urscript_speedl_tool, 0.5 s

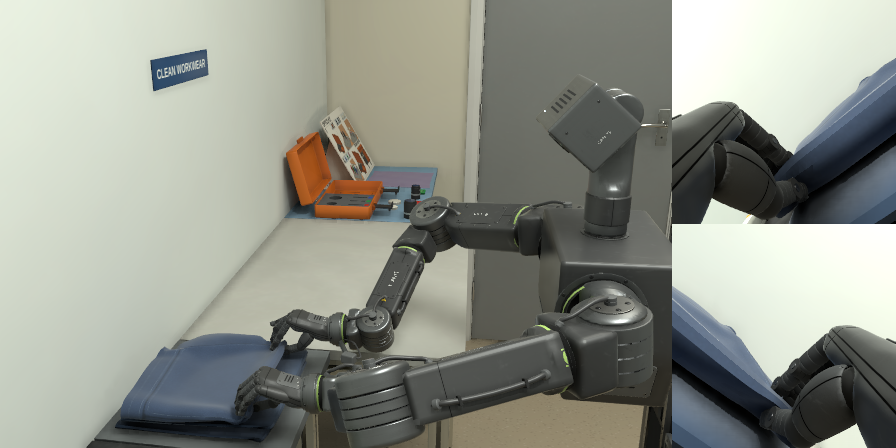R -131 650 1240, -73 67 14, -66 -75 12, 3, tips 13 26 104, 18 42 105, 3 41 107, -11 40 103, -24 72 93. L -167 650 1035, -73 67 14, 66 74 -12, 3, tips 14 -28 104, 18 -44 106, 3 -42 107, -11 -40 103, -23 -40 92. Base. Camera 706, -1 31 95, 100 2 0

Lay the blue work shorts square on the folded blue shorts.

speedl(in_tool([0.000, -0.012, -0.004, -0.01, 0.00, 0.00]), a=5) # right
rq_move(253) # right
set_thumb([0.000, 0.000, 0.000]) # right
set_index([0.000, 0.000, 0.000]) # right
set_middle([0.000, 0.000, 0.000]) # right
set_ring([0.000, 0.000, 0.000]) # right
set_little([0.000, 0.000, 0.000]) # right
speedl(in_tool([0.000, 0.013, -0.004, 0.00, 0.00, 0.00]), a=5) # left
rq_move(255) # left
set_thumb([0.000, 0.000, 0.000]) # left
set_index([0.000, 0.000, 0.000]) # left
set_middle([0.000, 0.000, 0.000]) # left
set_ring([0.000, 0.000, 0.000]) # left
set_little([0.000, 0.000, 0.000]) # left
set_base([0.000, 0.000, 0.000])
